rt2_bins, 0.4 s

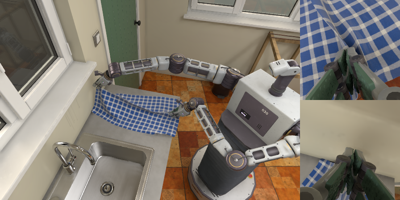R 764 -759 1112, 47 -47 -75, -71 -71 0, 2. L 370 -384 939, 36 -47 -80, -79 -62 1, 2. Camera 974 276 2090, -35 -56 -75, -85 52 1

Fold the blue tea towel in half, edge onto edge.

0 128 127 133 128 128 128 255 126 130 158 128 129 132 245
